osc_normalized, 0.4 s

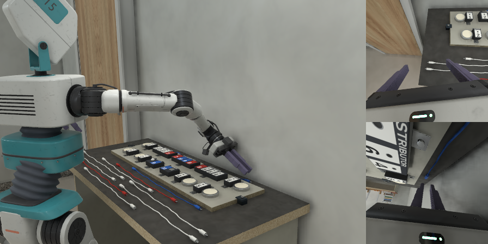R 409 -707 51, -30 -76 -57, 93 -37 0, 20. L 541 258 143, 53 -23 -82, -39 -92 0, 128. Base. Camera -961 -937 554, 92 34 -21, 34 -94 -3

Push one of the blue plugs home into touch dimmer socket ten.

[-0.022, 0.007, -0.097, 0.000, 0.000, 0.000, 0.68, 0.000, 0.000, 0.000, 0.000, 0.000, 0.000, -1.00, 0.000, 0.000, 0.000]
